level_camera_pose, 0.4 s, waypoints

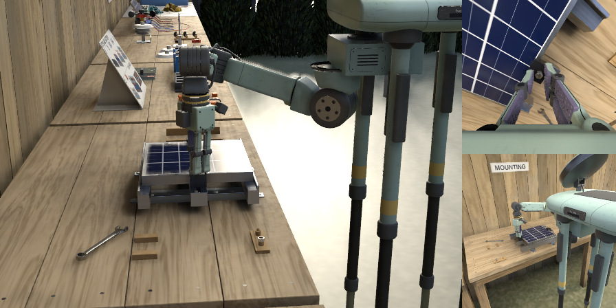R -85 490 1455, 0 100 0, 60 0 -80, 19. Base. Camera 599, 0 31 95, 100 1 0
R479623614500600500560500420019 B500500500

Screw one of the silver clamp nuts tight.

R479623614500600500587500451000
